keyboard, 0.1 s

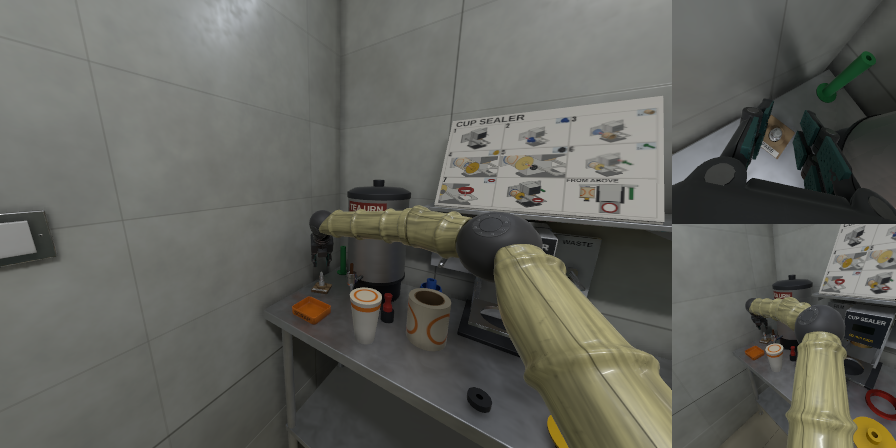R -60 341 861, -7 79 61, 99 -1 12, 39. Base. Camera 477, 0 22 98, 100 0 0

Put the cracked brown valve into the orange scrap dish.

> d5 r16 s14
